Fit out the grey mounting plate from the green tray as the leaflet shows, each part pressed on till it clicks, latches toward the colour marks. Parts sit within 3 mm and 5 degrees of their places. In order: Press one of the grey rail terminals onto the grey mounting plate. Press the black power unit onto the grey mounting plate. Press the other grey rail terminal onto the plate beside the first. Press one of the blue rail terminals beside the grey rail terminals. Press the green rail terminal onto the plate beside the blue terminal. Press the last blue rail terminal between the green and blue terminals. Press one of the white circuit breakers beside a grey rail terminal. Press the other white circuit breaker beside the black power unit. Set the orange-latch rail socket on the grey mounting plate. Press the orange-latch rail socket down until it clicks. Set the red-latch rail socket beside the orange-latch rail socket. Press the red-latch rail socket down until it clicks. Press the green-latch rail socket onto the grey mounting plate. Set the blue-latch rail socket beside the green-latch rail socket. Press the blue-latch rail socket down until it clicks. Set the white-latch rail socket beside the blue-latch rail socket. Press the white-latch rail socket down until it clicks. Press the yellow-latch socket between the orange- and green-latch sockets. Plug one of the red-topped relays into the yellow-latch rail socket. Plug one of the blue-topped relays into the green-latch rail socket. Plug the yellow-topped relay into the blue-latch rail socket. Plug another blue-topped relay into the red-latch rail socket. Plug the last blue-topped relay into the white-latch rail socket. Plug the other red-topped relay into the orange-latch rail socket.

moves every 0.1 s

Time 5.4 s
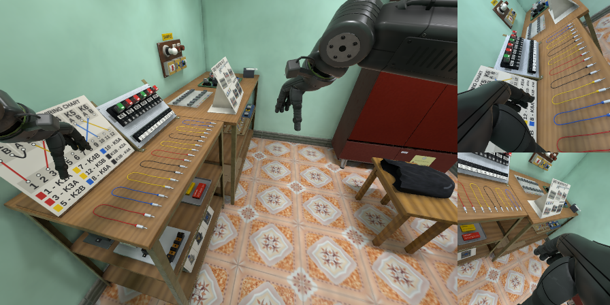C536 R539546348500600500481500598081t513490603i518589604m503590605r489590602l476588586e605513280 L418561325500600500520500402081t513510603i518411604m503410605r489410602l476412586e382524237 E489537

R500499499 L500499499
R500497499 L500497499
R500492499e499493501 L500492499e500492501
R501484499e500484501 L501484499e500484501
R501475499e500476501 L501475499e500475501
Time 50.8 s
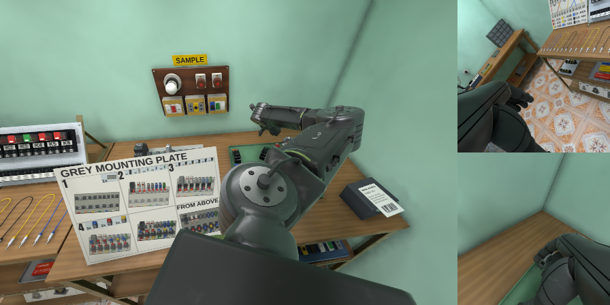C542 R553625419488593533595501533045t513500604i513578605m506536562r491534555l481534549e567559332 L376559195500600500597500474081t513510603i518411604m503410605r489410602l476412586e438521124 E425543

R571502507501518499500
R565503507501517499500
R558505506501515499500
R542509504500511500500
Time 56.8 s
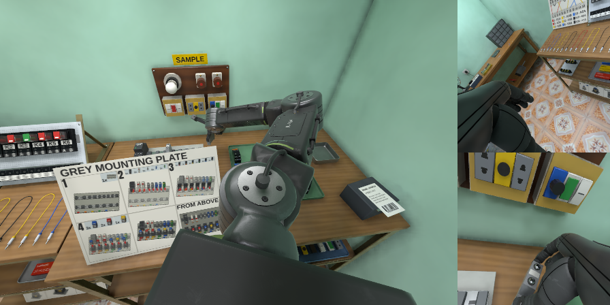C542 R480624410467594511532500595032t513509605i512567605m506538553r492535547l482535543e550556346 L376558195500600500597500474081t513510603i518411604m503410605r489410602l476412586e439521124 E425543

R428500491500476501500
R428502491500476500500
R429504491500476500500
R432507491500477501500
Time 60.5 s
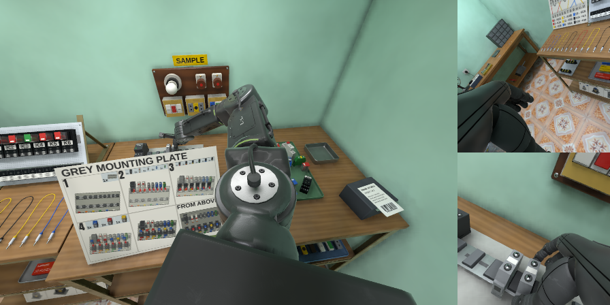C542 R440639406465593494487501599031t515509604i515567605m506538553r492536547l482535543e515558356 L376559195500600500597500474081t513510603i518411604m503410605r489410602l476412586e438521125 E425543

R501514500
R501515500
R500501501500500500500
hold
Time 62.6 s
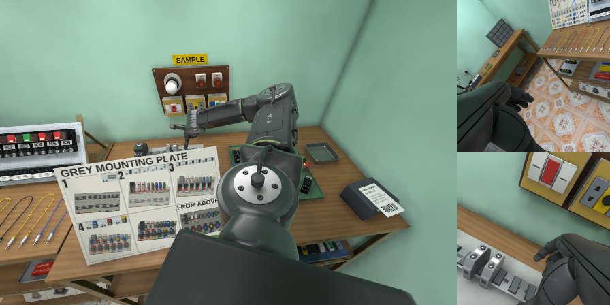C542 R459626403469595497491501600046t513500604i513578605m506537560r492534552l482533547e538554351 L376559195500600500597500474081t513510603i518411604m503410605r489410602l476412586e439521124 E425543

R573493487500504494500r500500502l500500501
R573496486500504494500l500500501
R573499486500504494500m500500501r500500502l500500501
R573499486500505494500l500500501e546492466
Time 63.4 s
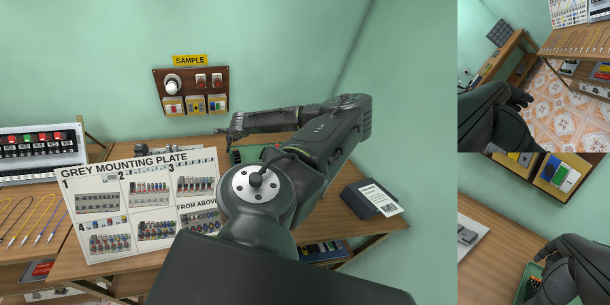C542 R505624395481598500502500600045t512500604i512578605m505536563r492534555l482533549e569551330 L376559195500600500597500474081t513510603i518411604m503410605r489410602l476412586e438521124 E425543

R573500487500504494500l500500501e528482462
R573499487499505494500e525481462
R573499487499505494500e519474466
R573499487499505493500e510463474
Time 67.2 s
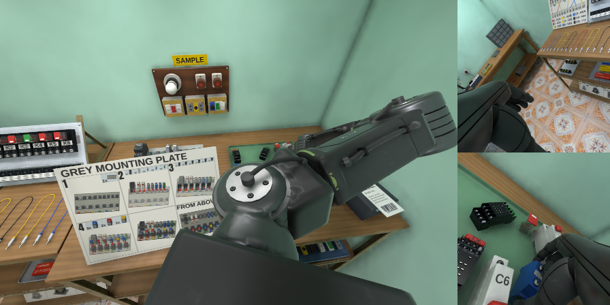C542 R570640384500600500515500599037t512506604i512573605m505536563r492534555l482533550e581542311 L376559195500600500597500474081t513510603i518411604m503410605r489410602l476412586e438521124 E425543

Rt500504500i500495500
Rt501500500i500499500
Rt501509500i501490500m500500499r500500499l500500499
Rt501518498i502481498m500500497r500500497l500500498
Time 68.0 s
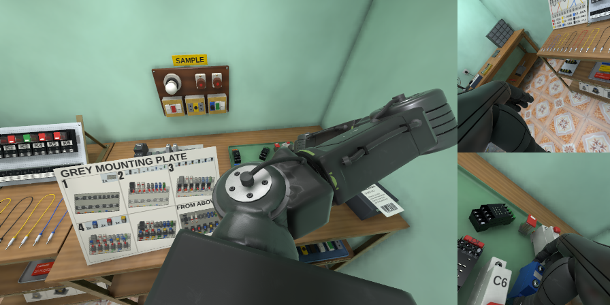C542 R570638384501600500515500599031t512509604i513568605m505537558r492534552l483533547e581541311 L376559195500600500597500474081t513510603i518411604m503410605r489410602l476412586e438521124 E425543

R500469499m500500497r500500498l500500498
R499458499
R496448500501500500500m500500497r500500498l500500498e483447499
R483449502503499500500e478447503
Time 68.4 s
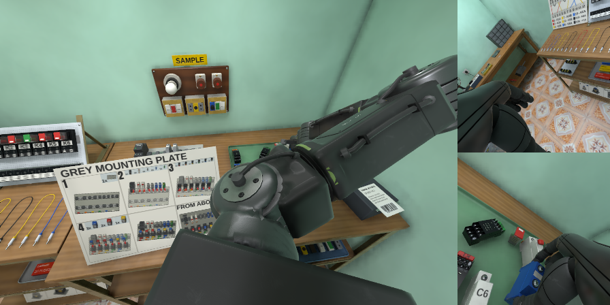C542 R569625384501600501515499599030t513509604i513568605m505537555r492534550l482533545e578529310 L376559195500600500597500474081t513510603i518411604m503410605r489410602l476412586e438521124 E425543

R463458505507498500500e481462504
R445472508510496499500m500501498r500501498l500501499e490484505
R433483510512495499500
R429489511512495499500
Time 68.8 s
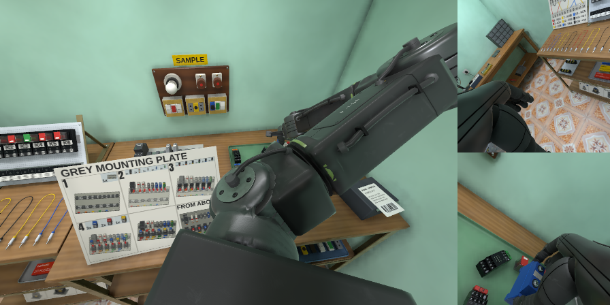C542 R552615387502599511511489599031t513509604i513568605m505538553r492535548l482534544e574520312 L376559195500600500597500474081t513510603i518411604m503410605r489410602l476412586e438521124 E425543

R428493512512495500500
R428496512510495500500r499501499l500501499
R428498512509495500500
R427499512507495500500
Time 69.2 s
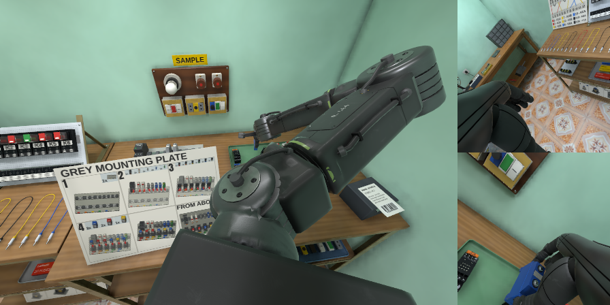C542 R529614392502598522506478597031t513509604i513568605m505538553r491536547l482535543e573528320 L376559195500600500597500474081t513510603i518411604m503410605r489410602l476412586e438521124 E425543

R427499512506495500500
R427499512504495500500
R428499512502495500500
R428499512499494500500
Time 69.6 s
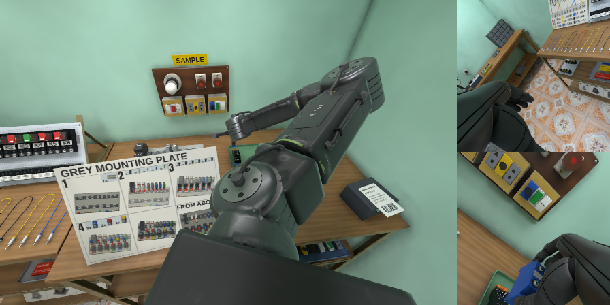C542 R505614396501597526501474597031t513509604i513568605m505538553r491536547l482536543e564535333 L376559195500600500597500474081t513510603i518411604m503410605r489410602l476412586e438521124 E425543

R428499513497494500500
R427500513495495501500
R428501513493495501500
R428503513492495500500
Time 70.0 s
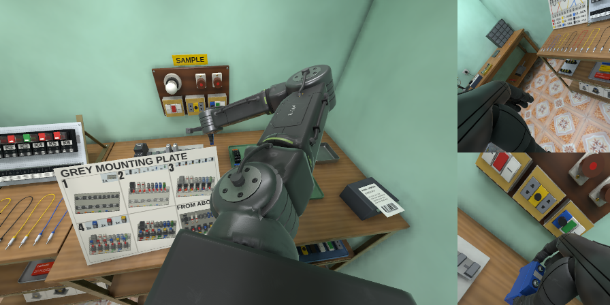C542 R482615400500598519495481598031t513509604i513568605m505538553r491536547l482535543e550542345 L376559195500600500597500474081t513510603i518411604m503410605r489410602l476412586e439521124 E425543

R428505513490495500500
R429511513489495500500
R431518513489495500500
R440526511490495499500
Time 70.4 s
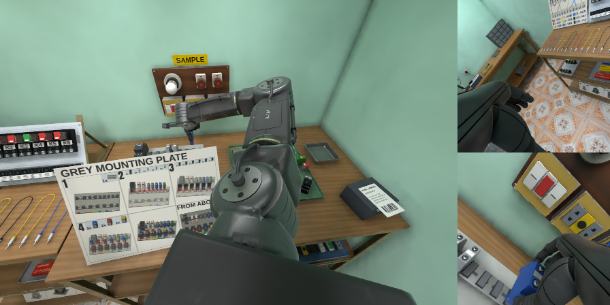C542 R459619405500600507490493599031t513509604i513568605m505538552r491536547l482535543e533551353 L376559195500600500597500474081t513510603i518411604m503410605r489410602l476412586e439521124 E425543

R452533509492496499500
R467536506495498500500
R482535503497499500500
R493526501
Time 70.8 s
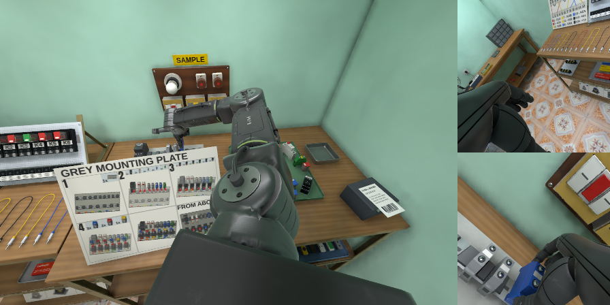C542 R448630406501600500487500599031t513509604i513568605m505538552r491536547l482535543e518559355 L377559195500600500597500474081t513510603i518411604m503410605r489410602l476412586e439521124 E425543

R499515501
R501506500
hold
hold
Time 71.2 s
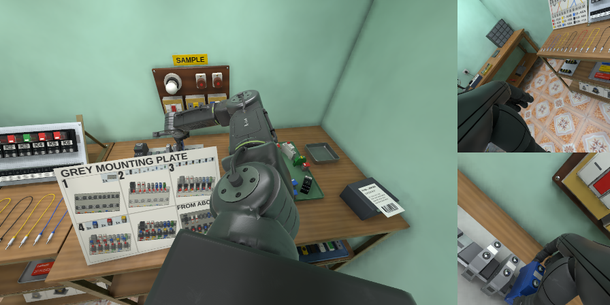C542 R448633407501600500487500599031t513509604i513568605m505538552r491536547l482535543e516560355 L376559195500600500597500474081t513510603i518411604m503410605r489410602l476412586e439521124 E425543

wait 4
R502498499
hold
hold
hold
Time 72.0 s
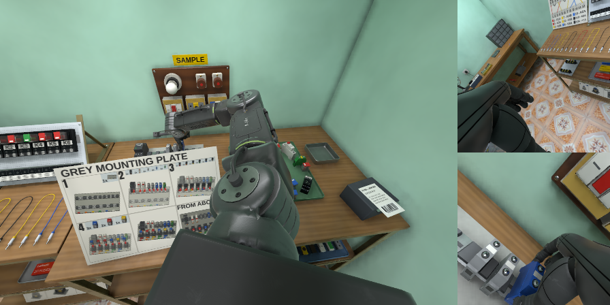C542 R448633407501600500487500599031t513509604i513568605m505538552r491536547l482535543e516560355 L376559195500600500597500474081t513510603i518411604m503410605r489410602l476412586e439521124 E425543

Rt503528494i502473494
R501500499t503530493i502472493
R501501498500501501500
R502503498i504471493
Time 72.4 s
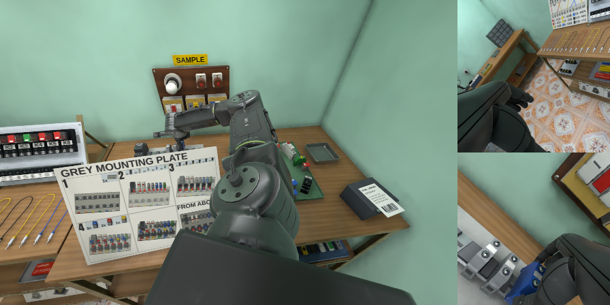C542 R448633407500600500487500599031t514510605i511568605m505538552r491536547l482535543e516560355 L376559195500600500597500474081t513510603i518411604m503410605r489410602l476412586e439521124 E425543

R501505498
R501506499
R501506499
R501506499
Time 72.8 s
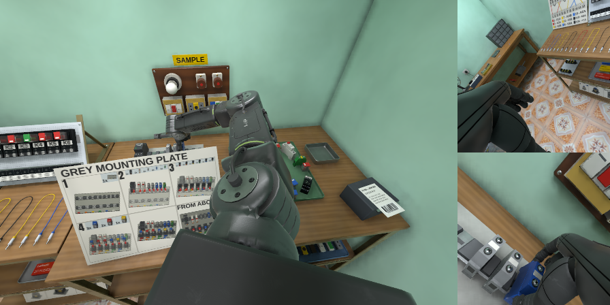C542 R449636406500600500488500599031t514510605i514568606m505538552r491536547l482535543e516561355 L376559195500600500597500474081t513510603i518411604m503410605r489410602l476412586e439521124 E425543

R501506499
R500506499
R500507499
R500509500
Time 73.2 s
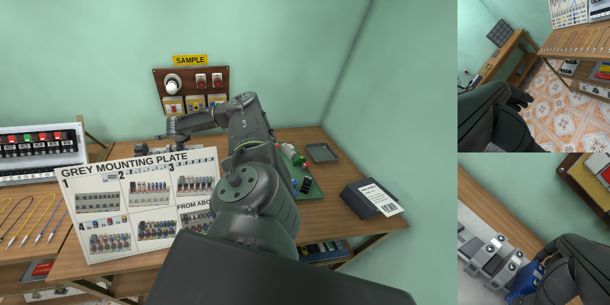C542 R448637407500600500488500599031t513510604i514568605m505538552r491536547l482535543e515562356 L376559195500600500597500474081t513510603i518411604m503410605r489410602l476412586e439521124 E425543

R501510500
R501512500
R501513500
R501514500
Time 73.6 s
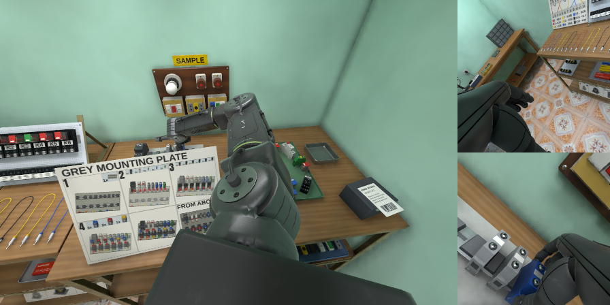C542 R448639407499600500488500599031t513510604i513568605m505538552r491536547l482535543e514562356 L376559195500600500597500474081t513510603i518411604m503410605r489410602l476412586e438521125 E425543

R501514500
R501516500
R501501501
hold
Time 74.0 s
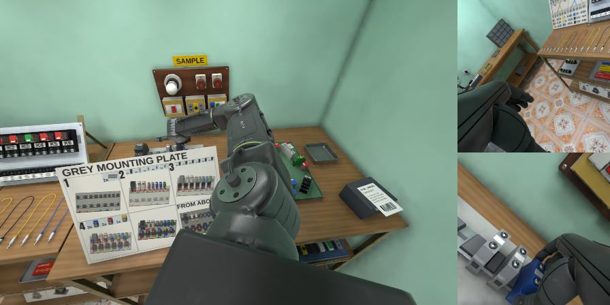C542 R448639408499600500488500599030t513510604i513568605m505538553r491536547l482535543e514563356 L376559195500600500597500474081t513510603i518411604m503410605r489410602l476412586e438521125 E425543

hold
hold
R501502500
hold
R501502500t501516498i501485498
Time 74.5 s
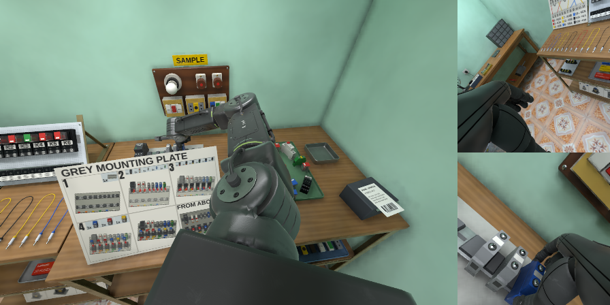C542 R448638407500600500488500599031t513509604i513568606m505538553r491536547l482535543e515562356 L376559195500600500597500474081t513510603i518411604m503410605r489410602l476412586e439521124 E425543

R501501500t500499500i500499500
R501500500i500501500
R501499499t500499500i500502500
R501495499t500499500i500502500
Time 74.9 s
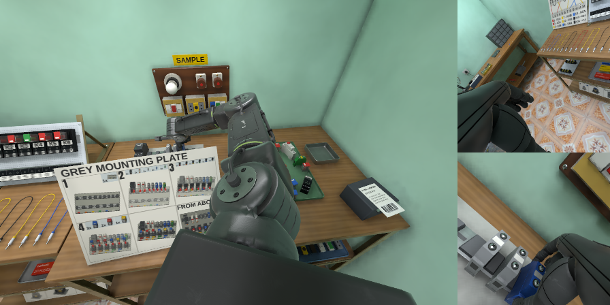C542 R448638407500600500488500599034t513507604i513570605m505538553r491536547l482535543e515562355 L376559195500600500597500474081t513510603i518411604m503410605r489410602l476412586e439521124 E425543

R501489499t500498500i500502500
R505482499500501500500t500492500i500508500m500499504r500500502l500498502
R511475498500503500500m500500505r500499503l500499502
R522472496500507500500t500496500m500500505r500498506l501498505
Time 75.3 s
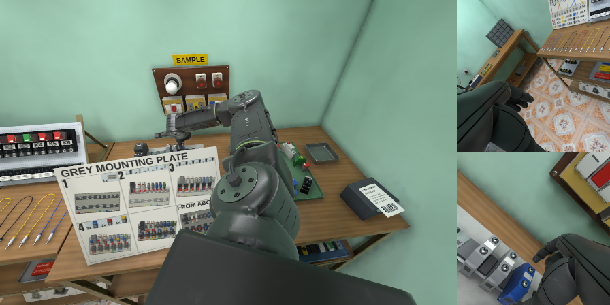C542 R450633406500600500490500599045t513500604i513577606m505537556r491535549l481534545e517560355 L377559195500600500597500474081t513510603i518411604m503410605r489410602l476412586e439521124 E425543

R536473494500511500500m500500505l500499503
R549477492500516500500m500500504r500500503
R560482491500519500500m500500504r500500502l500500501
R566487490500522500500m500500502l501500501
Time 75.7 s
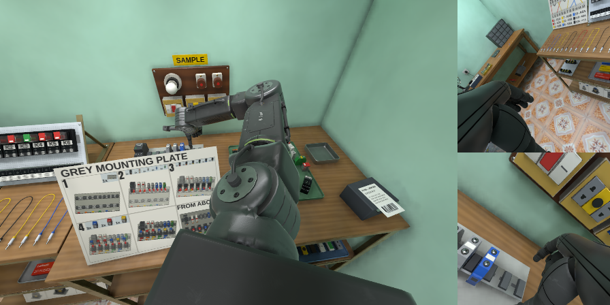C542 R465626404499600501507499600045t513500604i513578605m505537562r491534554l482533548e528554354 L376559195500600500597500474081t513510603i518411604m503410605r489410602l476412586e439521124 E425543

R570491490499523500500r500500502l501500501
R572494489499523499500l500500501
R572497489499523499500l500500501e537480485
R572498489499523499500l500500501e534480484
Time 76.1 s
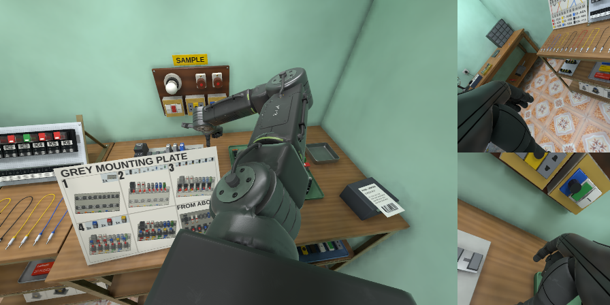C542 R485624401500600500528500596045t513500604i513578605m505537562r491534555l482533549e540545350 L376559195500600500597500474081t513510603i518411604m503410605r489410602l476412586e439521124 E425543

R572499489500524500500
R572500489500524500500l501500501
R572500489500524500500
R572499490499523499500
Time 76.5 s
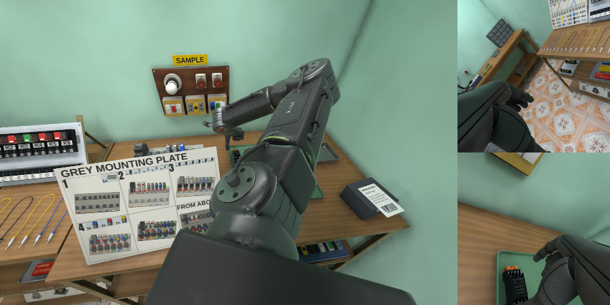C542 R510624398499600501555500584045t513500604i513578605m505537562r491534555l482533550e550539345 L376559195500600500597500474081t513510603i518411604m503410605r489410602l476412586e439521124 E425543

R572499490499523499500
R572499489499523499500e523486480
R572500489500523500500e522488480
R571499489500523500500e521490480
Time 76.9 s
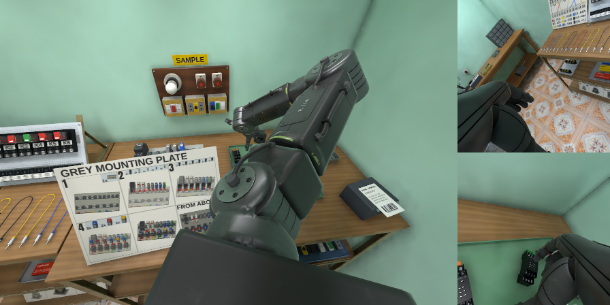C542 R533624395499600500574500567045t513500604i513578605m505537562r491534555l482533550e558534338 L376559195500600500597500474081t513510603i518411604m503410605r489410602l476412586e438521124 E425543

R571499489500523500500e519490481
R571499489500523499500e517492482
R571500489500523499500
R571501489500523500500
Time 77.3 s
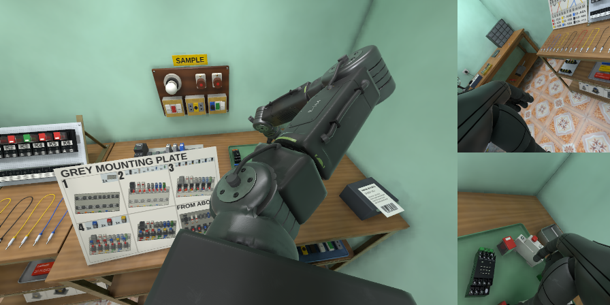C542 R556624392500600501589500546045t513500604i513578605m505537562r491534555l482533550e564531332 L376559195500600500597500474081t513510603i518411604m503410605r489410602l476412586e438521124 E425543

R571502490500523500500
R568503490500522500500
R562504491500520499500
R549507492500516499500
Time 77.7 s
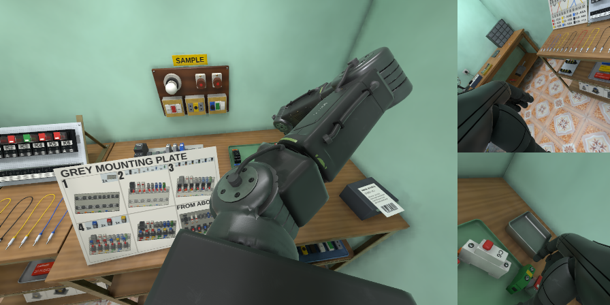C542 R577626389499600501597500523045t513500604i513578605m505537562r491534555l482533550e567531328 L376559195500600500597500474081t513510603i518411604m503410605r489410602l476412586e438521124 E425543

R534511495500511499500
R519512497500507500500
R509508498
hold
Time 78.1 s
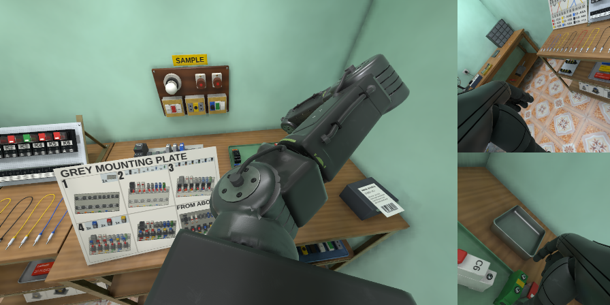C542 R584629388499600500599500515045t513500604i513578605m505537562r491534555l482533550e568534328 L376559195500600500597500474081t513510603i518411604m503410605r489410602l476412586e438521124 E425543

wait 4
R500500499
hold
R500500499
hold
hold
R500505500
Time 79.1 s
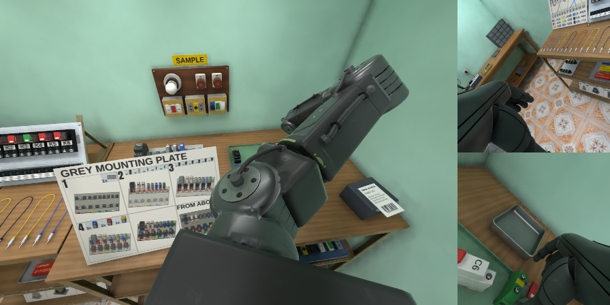C542 R584629388500600500599500515045t513500604i513578605m505537562r491534555l482533550e568534329 L376559195500600500597500474081t513510603i518411604m503410605r489410602l476412586e438521124 E425543

R500511500
R500519500
R499524500
R500523499e497518509
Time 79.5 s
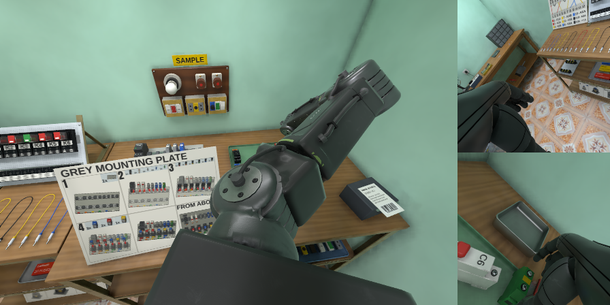C542 R584634388500600500599500515045t513500604i513578605m505537562r491534555l482533550e567537331 L376559195500600500597500474081t513510603i518411604m503410605r489410602l476412586e438521124 E425543

R500519499
R500512499500500499500
hold
hold
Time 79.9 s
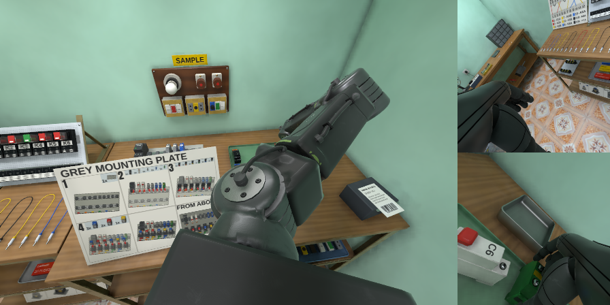C542 R583640388500600500599500515045t513500604i513578605m505537562r491534555l482533550e566541332 L376559195500600500597500474081t513510603i518411604m503410605r489410602l476412586e438521124 E425543

hold
hold
Rt500506500i500495500
hold
hold
